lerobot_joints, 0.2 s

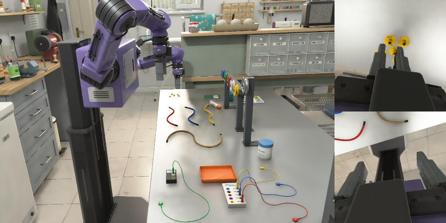R joints 148 38 71 131 109 94 -128, 283 -77 1078, 0 0 -100, 0 -100 0, 94. L joints 137 129 52 121 -65 -132 58, 295 524 859, 0 1 -100, 20 -98 -1, 19. Torso joints 711. Base. Camera 452 -1243 1348, -12 93 -35, 99 11 -4
{"right_j1.pos": 148.3, "right_j2.pos": 37.9, "right_j3.pos": 71.2, "right_j4.pos": 131.0, "right_j5.pos": 109.1, "right_j6.pos": 94.1, "right_j7.pos": -128.0, "right_grip.pos": 100, "left_j1.pos": 136.6, "left_j2.pos": 129.3, "left_j3.pos": 52.1, "left_j4.pos": 121.1, "left_j5.pos": -65.2, "left_j6.pos": -132.4, "left_j7.pos": 58.5, "left_grip.pos": 21, "t1.pos": 710.5, "forward.pos": 0.0, "left.pos": 0.0, "turn_left.pos": 0.0}

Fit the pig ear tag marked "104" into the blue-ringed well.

{"right_j1.pos": 148.3, "right_j2.pos": 37.8, "right_j3.pos": 71.2, "right_j4.pos": 130.9, "right_j5.pos": 109.1, "right_j6.pos": 94.1, "right_j7.pos": -128.0, "right_grip.pos": 100, "left_j1.pos": 137.7, "left_j2.pos": 130.8, "left_j3.pos": 49.8, "left_j4.pos": 120.4, "left_j5.pos": -68.6, "left_j6.pos": -130.7, "left_j7.pos": 56.3, "left_grip.pos": 21, "t1.pos": 710.5, "forward.pos": -0.1, "left.pos": 0.0, "turn_left.pos": 0.0}
